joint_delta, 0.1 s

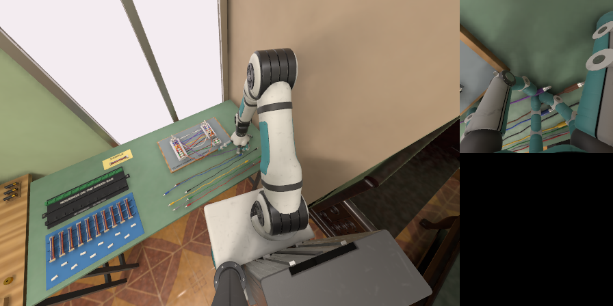R joints 7 41 115 6 24 157, 513 -47 -1, -1 4 -100, -98 -18 0, 7, tips 0 -12 132, 114 -37 128, 8 10 132, -6 7 132, -113 -37 129. Torso joints 701. Base. Camera 7 166 832, 50 -15 -85, -29 -96 0

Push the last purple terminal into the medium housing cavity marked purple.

R501503498504500494496t500503498i497501503m498498499r501499498l501501502 B500500500
